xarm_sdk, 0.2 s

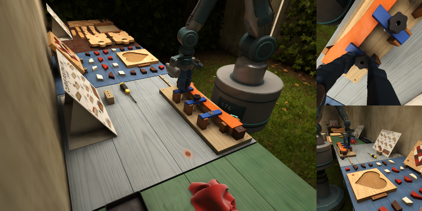R 321 -212 104, 0 0 -100, 100 4 0, 35. Base. Camera 1054 260 597, -62 -53 -58, -66 75 3
arm.set_servo_cartesian([320.5, -211.8, 104.3, -179.9, -0.2, 92.0])
arm.set_gripper_position(335)
base.move(0.0, 0.0, 0.0)

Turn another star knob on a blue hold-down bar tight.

arm.set_servo_cartesian([315.9, -219.9, 104.0, -179.7, 0.3, 59.5])
arm.set_gripper_position(5)
base.move(0.1, 0.2, 0.0)
